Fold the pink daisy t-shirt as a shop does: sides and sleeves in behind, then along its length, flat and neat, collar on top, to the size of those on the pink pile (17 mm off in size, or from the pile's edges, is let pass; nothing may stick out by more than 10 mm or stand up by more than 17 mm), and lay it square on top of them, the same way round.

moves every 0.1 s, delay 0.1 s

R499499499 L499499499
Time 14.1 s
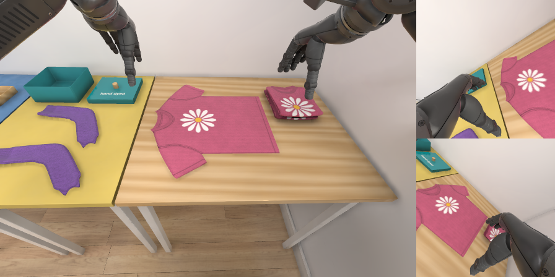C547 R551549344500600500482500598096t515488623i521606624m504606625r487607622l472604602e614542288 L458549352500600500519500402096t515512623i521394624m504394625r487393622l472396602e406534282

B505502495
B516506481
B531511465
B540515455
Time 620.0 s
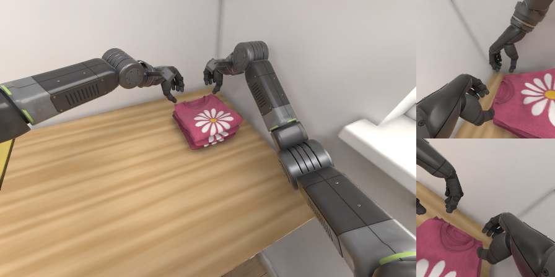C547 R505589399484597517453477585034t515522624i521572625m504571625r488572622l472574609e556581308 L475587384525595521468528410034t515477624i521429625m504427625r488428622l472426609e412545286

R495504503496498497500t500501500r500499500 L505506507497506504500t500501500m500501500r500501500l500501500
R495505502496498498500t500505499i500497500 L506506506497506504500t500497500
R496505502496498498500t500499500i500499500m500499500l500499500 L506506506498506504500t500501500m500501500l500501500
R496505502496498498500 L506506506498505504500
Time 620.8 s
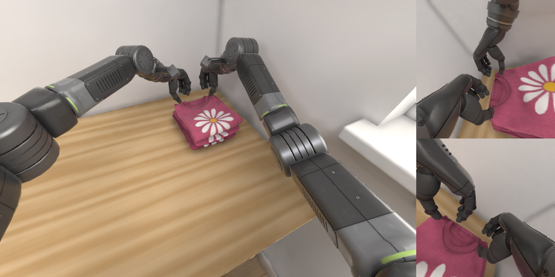C547 R502594402490599506448489584031t515524624i521569625m504570625r488570621l472573609e549572311 L479593389517598510452517414030t515476624i521430625m504430625r488430622l472428609e429550292

R497502500498499498500t500501500i500499500m500499500 L504504503t500499500i500501500
Rt500504499i500498500 L502502501500502501500t500495499i500502500m500501500
R499500499t500499500i500501500 Lt500502500i500499500
hold
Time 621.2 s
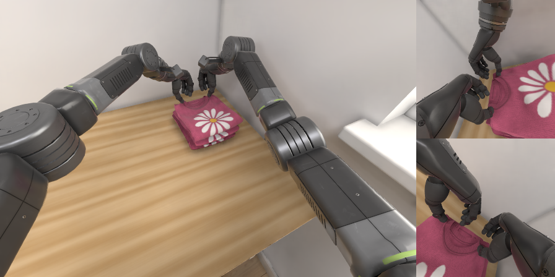C547 R501595402492600503446493584027t515526624i521568625m504569625r488570621l473572609e547568311 L481595391515599507449514415027t515473624i521432625m504431625r488430622l472428609e437551293

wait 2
Rt500499500
hold
L500498496
hold
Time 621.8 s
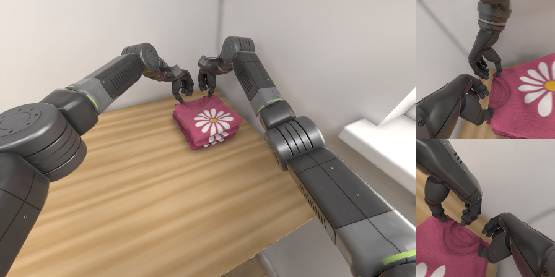C547 R501595402492600503446493584029t515525624i521569625m504569625r488570621l473572609e547568311 L481595391515599507448514416029t515475624i521431625m504432625r488430622l472428609e438551293

hold
L499499497
hold
hold
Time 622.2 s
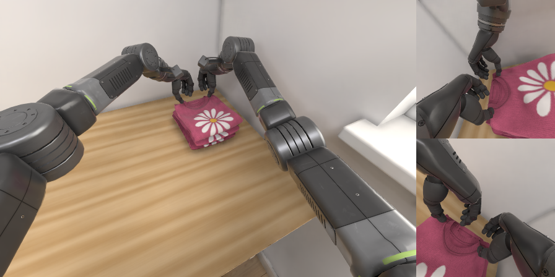C547 R501595402492600503446493584029t515525624i521569625m504569625r488570621l473572609e547568311 L481595391515599507448514416029t515475624i521431625m504432625r488430622l472428609e436551293

R500500498 L500501498
R500502498 L500502497
R500504499 L500504497
R500505499 L499505497
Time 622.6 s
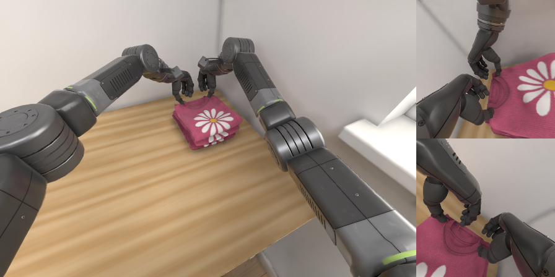C547 R501596402492600503446493584029t515525624i521569625m504569625r488570621l473572609e547569311 L481595390515599507448514416029t515475624i521431625m504432625r488430622l472428609e436552293

R500506498 L500507497500499500500
R500506498 L500507497
R500506498 L500507497
R500506498 L500506498
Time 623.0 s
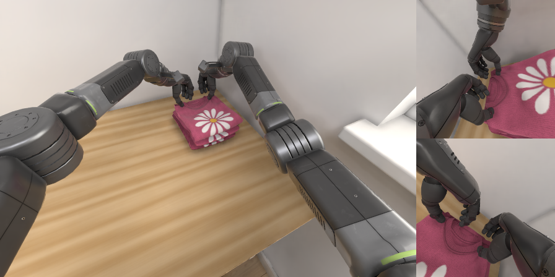C547 R501599402492600503446493584029t515525624i521569625m504569625r488570621l473572609e547570311 L481598390515599507449514415029t515475624i521431625m504432625r488430622l472428609e435553293

R500505498 L500505498
R500503498 L500504497
hold
hold
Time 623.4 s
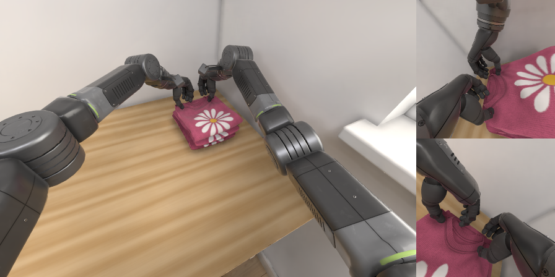C547 R501601402492600503446493584029t515525624i521569625m504569625r488570621l473572609e547571311 L481601390515599507449514415029t515475624i521431625m504432625r488430622l472428609e436554293

R500499499
Rt500502500i500498500m500498500r500498500l500498500 Lt500498500i500502500m500501500r500502500l500502500
Rt500504500m500499500r500494500l500494500 Lt501494499i500503500r500506500l500506500
Rt500501500m500499500r500498500l500498500 Lt501486496i500507498m500503499
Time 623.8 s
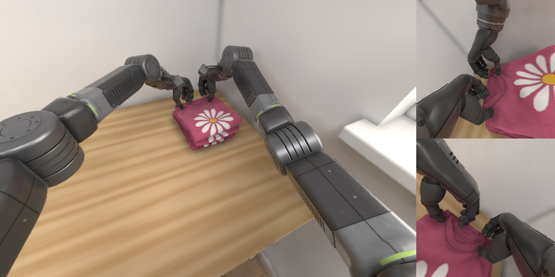C547 R501601402492600503446493584027t515526624i521568625m504568625r488569621l473571609e547571311 L481601390515599507449514415027t515474624i521432625m504432625r488431622l472430609e435555293

R499498499t500505499i500497499m500499500r500496500l500496500 Lt502480494i500510497m500505498r500505500l501504500
Rt501510498i500495499m500497500r500496500l500496500 Lt501486496m500505499l501502500
Rt501510498i500495499 Lt500495499i500503500r500502500l500502500
R500499498m500497499 Lt499504502i500499501m500501501r500502500l500503500
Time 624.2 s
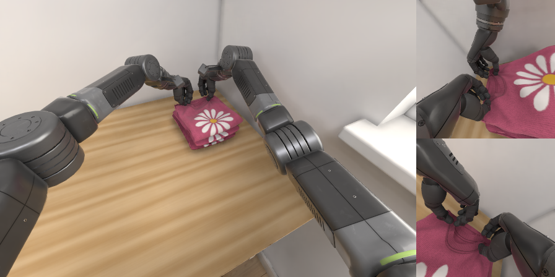C547 R501601403492600503446493584017t516533623i521564624m504566625r488563622l473565609e547571311 L481601390515599507449514415001t517456619i521442622m504437624r488437622l473435609e435555293

Rt500507498i500495499m500497499r500498500l500498500 Lt499505503r500503500l500503500
Rt500503499i500497499r500498500l500498500 Lt499506503i500498501l500503500
Rt500499500i500499500m500499500r500498500l500498500 Lt500505502r500503500
R499499499t500502500i500498500m500498500r500498500l500498500 L499499498m500501500l500502500
Rt500504499 Lt500503501
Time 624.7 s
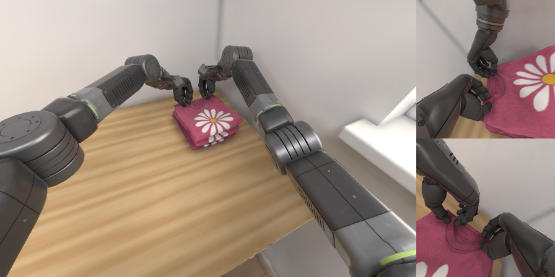C547 R501601402492600503446493584007t516539621i521559624m504563624r488560622l473562609e547571311 L481601390515599507449514415009t515463623i521440624m504438624r488441622l472439609e435555293

R499498499t501510496i500494498m500496499 Lt500498499i500502500m500502500
R500498499t501510496i500494498m500496499r500498500l500498500 L500499498t501491497i500505499m500503499r500501500
Rt501506498 Lt501488496i499507498m500504499l500501500
Rt500501500i499498500m500499500
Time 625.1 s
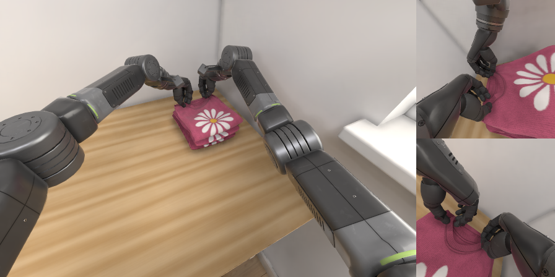C547 R501601403492600503446493584000t516546619i521556623m504559623r488558622l472560609e546570311 L481601390515599507449514415006t516461622i521441624m504440624r488442622l472440609e435555293

Rt500499501r500499500l500499500 Lt500498500i500501500m500501500r500501500l500501500
Rt501504499i499495499m500498500r500498500l500499500 Lt501494498i500504499m500502500l500501500
R499499499t501504499l500498500 Lr500502500l500502500
Rt501507498i500494498m500498500 Lt501492497i500506498m500503499
Rt501508498i500493498m500498500r500499500 Lt501492497i500507498m500503499r500502500l500502500
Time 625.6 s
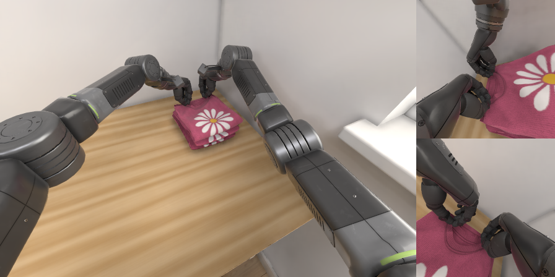C547 R500601403492600503446493584000t516546620i520556624m504556623r488556622l472558609e546570311 L481601390515599507449514415000t516454620i521444624m504443624r488444622l472442609e435555293

Rt501508497m500498500r500498500l500499500
R500499499t502508497i500492498m500498500l500498500 Lt501492497i499508498m500502500r500502500
Rt502509496i500491497m500497499r500498500l500498500 Ll500501500
Rt500490504i500501501m500501502r500503500l500503500 Lt501491497m500502500l500502500
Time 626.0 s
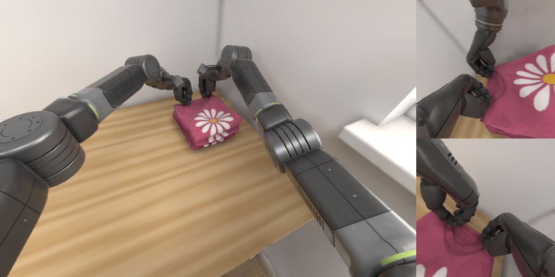C547 R500601403492600503446493584000t516547620i521556625m504555624r488554622l472556609e546570311 L481601390515599507449514415000t516453620i521444624m504446623r488446622l472444609e435555293

Rt500495503i500499500m500502501r500499500l500499500 Li500509497r500501500
Rt501504499i499495498m500499500r500498500l500498500 Lm500502500r500502500l500502500
Rt501510496i499493497r500496500l500496500 Lt501494498i500508498
Rt502514494i499492497m500496498 Lt502491496i499509496m500503499
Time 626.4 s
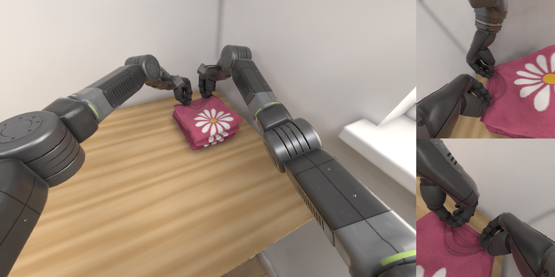C547 R500601403492600503446493584000t516544622i521554624m504555624r488553622l472555609e545569311 L481601390515599507449514415000t515453621i521445625m504447624r488448622l472446609e436555293

R500499499t502514494i500491497 Lt502489495i499510496m500503499r500501500l500501500
Rm500497499 L500499498i499510496m500503499
hold
hold
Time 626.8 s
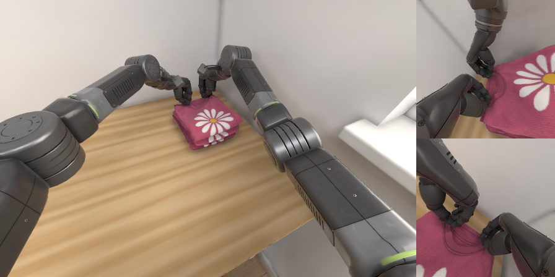C547 R500602404492600503446493584000t515547621i522555625m504553624r488551622l472553609e545569311 L481601390515599507449514415000t515453621i521445625m504448624r488449622l472447609e436555293

Rm500497499
Ri498490496l500499500 Lr500501500
Rr500499500
Ri499490496
hold
hold
Rt502513495
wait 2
R501498497
Rt503513494i499489496m500497499
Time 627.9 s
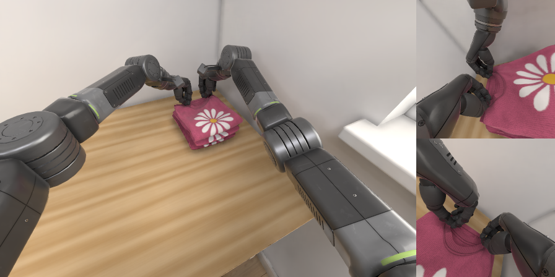C547 R500601404492600503446493584000t515547622i521554625m504552624r488550622l472552609e545569311 L481601390515599507449514415000t515453621i521445625m504448624r488450622l472447609e436555293

hold
Rr500499500l501499500
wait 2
R499497498 L500496498
R499495499t502511495i498490496 L500494498499500500500t502491496m500502499r500499500
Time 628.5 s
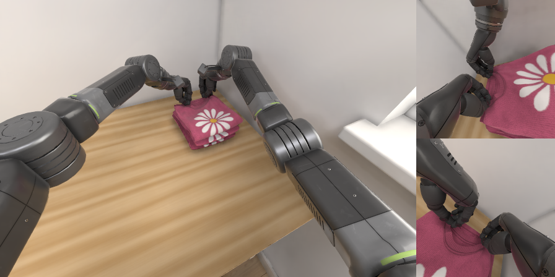C547 R500601403492600503446493584000t515547622i522554625m504552624r488549622l473551609e546570311 L481601390515599507449514415000t515453621i521445625m504448624r488450622l472447609e436555293

R499494499501500500500t501503499i499494498m501500500r500503500l499503500 L500493498t501498499i499505498m500499500r500497500l500498500
R499493498t500493502i499500500m500504501r500507500l500505500 L500493498499499501500t500507502i499500500m500496501r500494500l500495500
R499494498t500490502i500502500m500505501r500508500l500505500 L499493499t500510503i500498500m500496501r500494500l500494500
R499494498t500490502i500504500m500506501r500507500l500506500 L500494499t500510502i500496500m500495501r500494500l500494500
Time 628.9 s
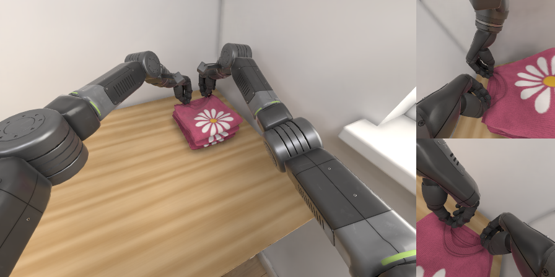C547 R500600404492600503446493584000t515543623i521555625m504554625r488554621l473555609e546569311 L481599390514599506449513415000t515457622i520445625m504445624r488446622l472444609e437554293

R500495499l500506500 L500496498499499501500t500507502
R500495499t500494500i500505500m500504500r500505500l500507500 L500496498t500507501i500495501m500494501r500494500l500494500
R500496499m500503500l500505500 L500496499499499501500m500496500
R499496498t500496500i500504500m500504500r500504500l500504500 L500496499499499501500t500505500i500495500m500495500r500494500l500494500
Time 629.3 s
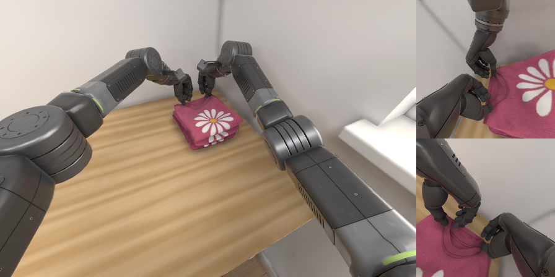C547 R500598404492600503446493584011t515534624i521560625m504560625r488560621l473562609e545568311 L481598391513599505450511414012t515467624i521440625m504440625r488439622l472437609e439552293

Rt500496500i500504500m500504500r500504500l500504500 L500496498498499501500t500504500i500496500m500496500
R500497498t500495500i500504500m500504500r500504500l500504500 Li500496500m500496500r500497500l500497500
Lt500503500i500497500m500497500r500497500l500497500
hold
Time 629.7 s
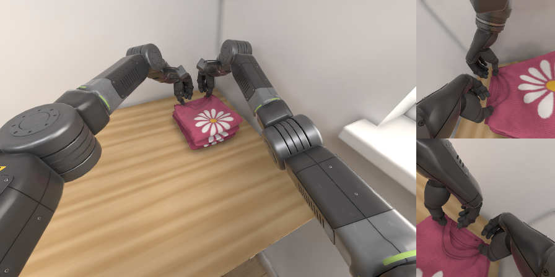C547 R500598404492600503446493584021t514529624i521565625m504565625r488565621l472567609e545567311 L481597391512599503451509413021t515471624i521435625m504435625r488434622l472432609e444551294

R500500498 L499500498
R500501498 L500501498
R500503498 L500503497
R500503498 L500503496
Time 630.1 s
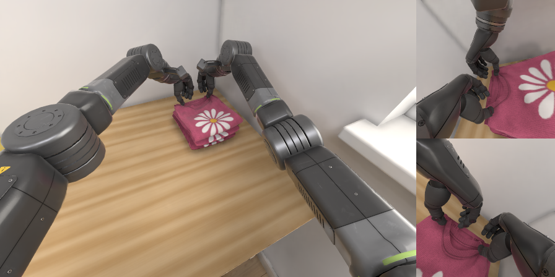C547 R500598404492600503446493584022t514528624i521565625m504565625r488566621l472568609e545567311 L481598391512599503451509413024t515473624i521434625m504433625r488432622l472430609e445552294

R500503498 L499503496
R499503498 L499503497
R500504498 L499504497
R500504498 L500505497
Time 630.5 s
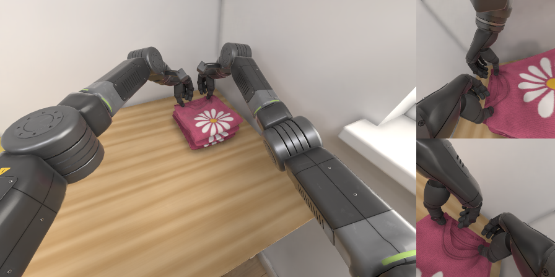C547 R500600404492600503446493584022t514528624i521565625m504565625r488566621l472568609e545568311 L481600391512599503451509413024t515473624i521434625m504433625r488432622l472430609e444552294

R500504498 L499505497
R500503499 L499504497
R500503498 L499503497
R500502498
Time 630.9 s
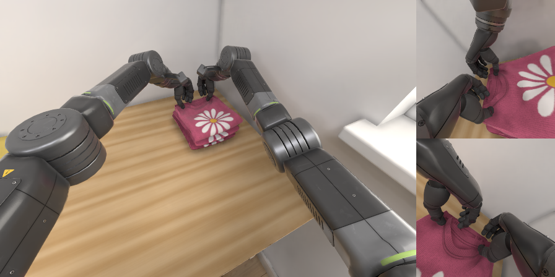C547 R500602404492600503446493584022t515528624i521565625m504565625r488566621l472568609e545569311 L481602391512599503451509413024t515473624i521434625m504433625r488432622l472430609e445554294

L500501497
Rt501500501 L500501497
hold
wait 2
Rt500499500
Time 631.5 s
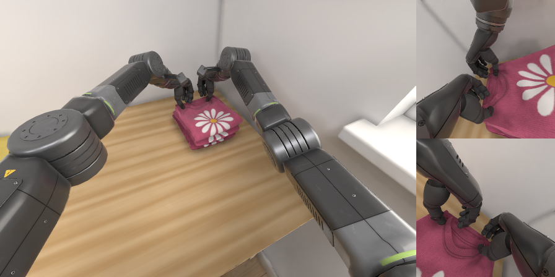C547 R500602404492600503446493584022t515529625i521565625m504565625r488566621l472568609e545569311 L481602391512599503451509413024t515473624i521434625m504433625r488432622l472430609e445554294

Lt500501500
Rt500498500
Rt500499500i500499500m500499500r500499500l500499500 Lr500502500l501502500
R500500498502500501500 Lt500495499i500503499m500501499r500506500l501506500
R501500497504500503500t500502500i500498500m500498500r500498500l500498500 L500501497501499499500t501488497i500506498m500503499
Rt500505499r500494500l500494500 L500502496t501481495i500509498m500505499l500504500
R501500497t500502500m500498500r500498500l500498500 L499501496t502482494i500508498m500505499
R500500497t500503499i500499499r500495500l500495500 L499499497i500506499r500502500l500501500
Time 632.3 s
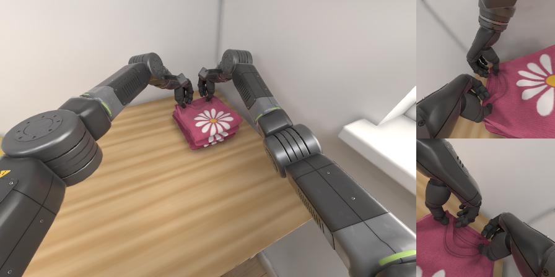C547 R500602404489599507446489584018t515530624i521564625m504564625r488563622l472565609e547573310 L481603391512599504452509413009t516462622i521439624m504436624r488438622l473436609e442555294

Rt501510497i500494499m500497499 L498498497501500500500t501493498i500505499m500503499r500503500l500502500
R501500497t502518494i500491497m500495498 L499499496l500503500
Rt502518494i500491498m500495498 L499499496i499506498m500503499r500502500
R500499497i500494498m500496499r500498500l500499500 Lt500494498i499507498m500503500r500502500l500503500
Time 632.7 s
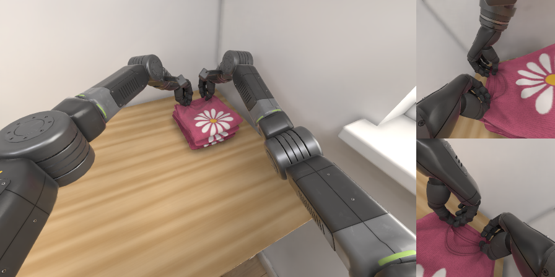C547 R500603403489599507446489584004t516540621i521558624m504560624r488559622l472560609e548574310 L481603390512599505452510413000t517454619i521442624m504440623r488441622l473438609e439555293

R500498497i499494498m500497499l500498500 L499498496r500502500
R501499497t501508497i499492497m500497499r500498500 Lt501494498i500508498m500502500r500502500
Rm500497499r500498500l500498500 L498499496t501493497i500509497m500502499r500502500l500502500
R501499497t501508497 Lm500502500r500502500
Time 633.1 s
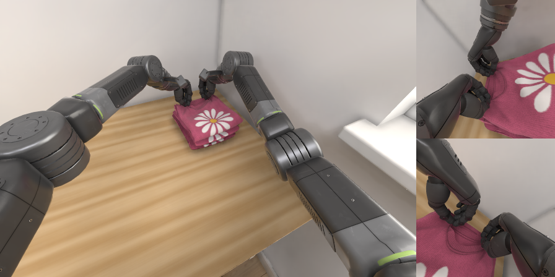C547 R501603403489599507446488584000t516545620i521558624m504557624r488557622l472559609e548575310 L481603390512599505452510413000t516453620i521442624m504443623r488443622l473441609e437555293

Rt501509497l500499500 Lt501493497m500502500
Ri500491497m500497499r500499500 L499499496l500501500
R500499498r500499500l500499500 Lt501494498i500507498m500502500r500501500l500501500
R500499497t501509496i500490497 L498499496t501494498
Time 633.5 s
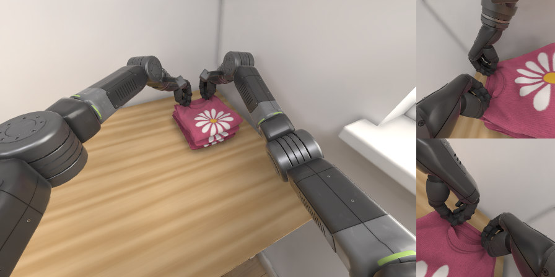C547 R501603402489599507446488584000t516546620i521559624m504557624r488555622l472557609e549576310 L481603390512599505452510413000t516451619i521444624m504444623r488445622l472443609e436555293

R501499497m501497499r500499500l501498500 Li499508497r500501500l500501500
Ri499489497r500499500 Lt502493498i499509497m500503499r500502500l500501500
Rt501509496m500496499 Ll500501500
Rm500496499r500499500 Li499509497l500501500
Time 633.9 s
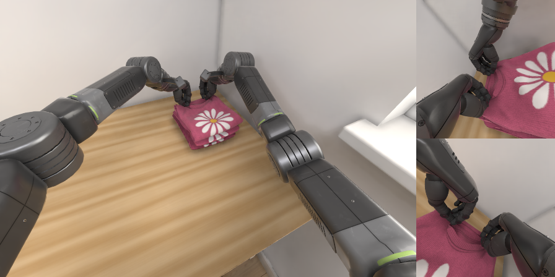C547 R501603402489599507446488584000t516546621i522558625m504556624r488554622l473555609e549577309 L480603389512599505452510413000t515450619i521444624m504445624r488446622l472444609e435555293

Rt501510496r500498500l500499500 Lt502493497i499510496m501503499r500501500l500502500
Ri499489496m501496499
hold
Rt501511496l500499500
Rm500495498r500499500
hold
Rt501512495i499488496 L500498497
R500497498r500499500 L500497497
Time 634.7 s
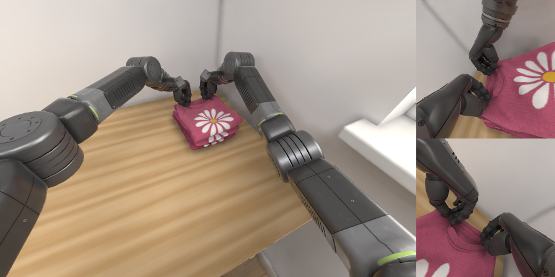C547 R501603402489599507446488584000t516546621i521557625m504556625r488552622l473554609e549577309 L480603389512599505452510413000t514449620i521444625m505446624r488448622l472446609e435555293

R500495498l500499500 L499495498
R500493498m500494498 L499493498
R500493499 L500492498
R500492499r500499500 L500492498
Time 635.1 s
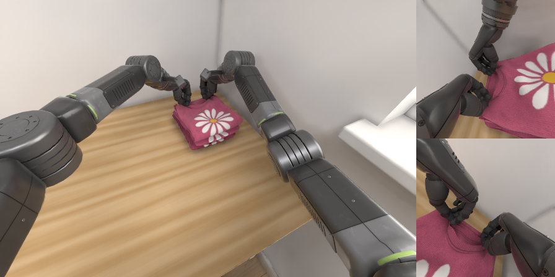C547 R501602402489599507446488584000t516546622i521556625m504555625r487551622l473553609e549576309 L480602389512599505452510413000t514449620i521444625m505446624r488448622l472446609e435554293

R499493499i500489496 L499494498
R499494498t502512495l500499500 L499495498
hold
Rm501494498 L500497498m500503499r500501500
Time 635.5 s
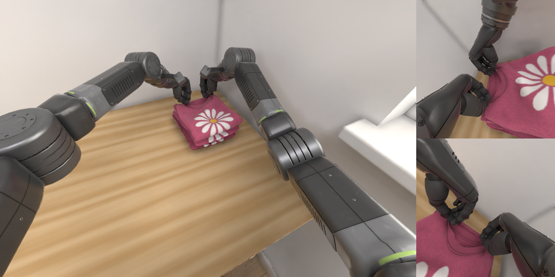C547 R501600402489599507446488584000t516547621i521554625m504555625r487550622l473553609e549575310 L480600389512599505452510413000t514449620i521444625m505446624r488448622l472446609e434553293

Ri498490496r500499500 Lt501511505i500500501m499500501r500503500l500503500
Lt501508505i500503501m500503501r500505500l500505500
Lm500503501
Ri499489496 Lt500500501i500506499m500505500r500501500l501500500
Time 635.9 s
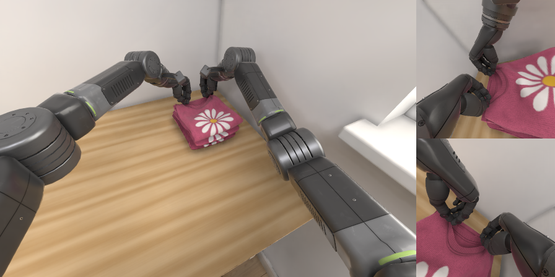C547 R501600402489599507446488584000t516547622i521554625m504555625r487550622l473552609e549575310 L480599389512599505452510413000t515456623i521444626m504446625r488451622l472449610e435553293

Lt500496500i500507499m500505500r500501500l501500500
Rt502513494 L499498498t500503500i500498500m500496500r500493500l500492500
R500497498m500494497l500499500 L499496497500498499500t500504500i500496500m500494500r500493500
R500495498 L498494497500496497500t500502499i499499499m500497499l500495500
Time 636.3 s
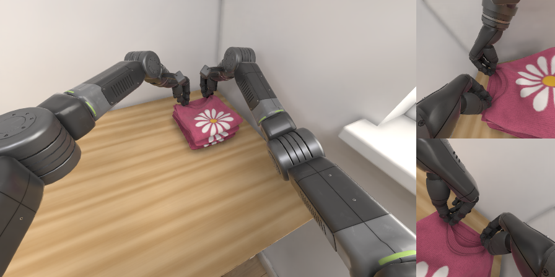C547 R501600402489599507446488584000t516547622i521554625m504554625r487549622l473552609e549575310 L480599389512599505452510413000t515458625i522448626m504450626r488451622l473449609e435553293

R500494498 L496493496499495496500t500504500i499497500m500497500r500495500l500496500
R499494499t502513494 L496492496499494495500m500498500l500497500
R499495499 L496492496499493495500t500504500i500497500m500496500r500496500l500496500
R500495498 L496492496499492495500i500497500l500497500
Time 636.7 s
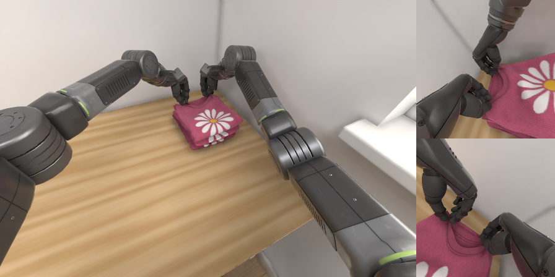C547 R501598402489599507446488584000t515547622i521554625m503554625r487549622l472551609e549575310 L479598388516599504456511411002t515462624i521444626m504445625r488444622l473442609e431552292

R500495498 L496492496499492495500t500503500i500497500m500497500r500497500l500497500
R500495498 L496492496500492495500t500503500i500497500m500497500r500497500l500497500
R500494499 L497494496500491495500t501504500i500497500m500497500r500497500l500497500
R500494498 L497496495500490494500m500497500r500497500
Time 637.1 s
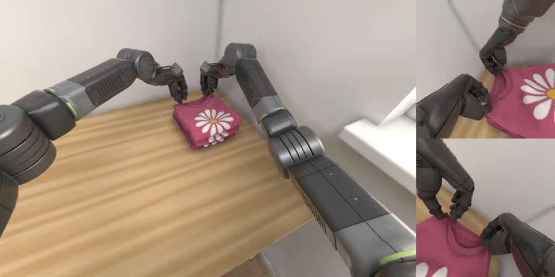C547 R501597402489599507446488584000t515547622i521554625m503554625r487549622l472551609e549574310 L478595388523597506468513406010t514466624i521440626m504440625r488440622l472438609e425551291

R500494499 L498497495500489494500t500503500i500497500m500497500r500497500l500497500
R500495499 L498498495500489494500t500503500i500497500m500497500r500497500l500497500
L498498496500489494500t500504500i500496500m500496500r500497500l500496500
R500498498 L498499495500489494500r500497500e492494497
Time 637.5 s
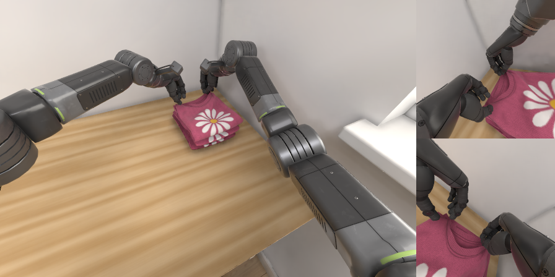C547 R501595402489599507446488584000t515547622i521554625m503554625r487549622l472551609e549573310 L478594386529595509483515403018t515470624i521437626m504437625r488436622l472434609e420549289

L498499495500489494500t500503500i500497500m500497500r500497500l500497500
L499499494500489495500t500503500i500497500m500497500r500497500l500497500
L499499494500489495500t500503500i500497500m500497500r500497500l500497500
L499499494500489495500t500503500i500497500r500497500l500497500
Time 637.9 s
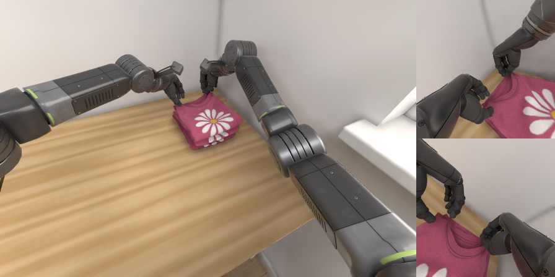C547 R501595402489599507446488584000t515547622i521554625m503554625r487549622l472551609e549573311 L477594385534593514498516401026t515473624i521433626m504433625r488432622l472430609e416547288

L500500494500489495500m500498500
L500500495501490496500t500503500i500497500m500497500r500497500l500497500
L500500495501491497500
L499500495501492497500t500502500i500498500m500498500l500498500
